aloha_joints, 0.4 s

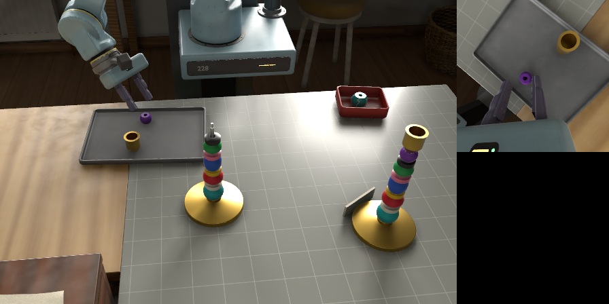R joints 25 38 -23 119 53 66 13, 464 -213 60, 42 45 -79, 74 -68 0, 36. Torso joints 449. Camera 1293 -91 656, -74 8 -67, 10 100 0
[0.441, 0.660, -0.402, 2.076, 0.917, 1.156, 0.220, 0.50, 0.449]

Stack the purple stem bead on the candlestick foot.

[0.445, 0.731, -0.370, 2.093, 1.018, 1.113, 0.139, 0.50, 0.449]
